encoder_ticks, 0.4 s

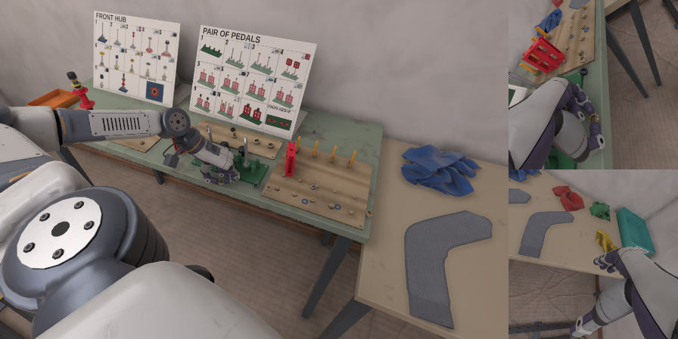R joints 62 101 -41 120 -89 71 -156, 425 -440 254, 0 0 -100, 100 0 0, 96, tips 15 -12 123, 21 106 124, 4 106 125, -13 107 122, -28 104 102. L joints 95 106 -118 108 115 -43 -60, 357 472 -10, 0 0 -100, -72 69 0, 6, tips 18 -31 106, 18 -61 107, 6 -43 71, -10 -40 62, -21 -39 57. Torso joints 678. Base. Head 47 46. Camera 104 59 534, 47 51 -72, 74 -68 0
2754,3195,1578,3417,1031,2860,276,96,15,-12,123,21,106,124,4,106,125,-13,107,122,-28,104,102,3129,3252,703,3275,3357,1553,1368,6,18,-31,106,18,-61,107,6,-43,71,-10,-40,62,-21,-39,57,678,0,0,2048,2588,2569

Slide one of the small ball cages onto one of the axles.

2754,3195,1578,3417,1031,2861,276,96,15,-12,123,21,106,124,4,106,125,-13,107,122,-28,104,102,3128,3254,711,3279,3353,1549,1378,0,18,-34,105,18,-58,106,6,-43,67,-10,-40,60,-21,-40,54,677,0,0,2048,2587,2569
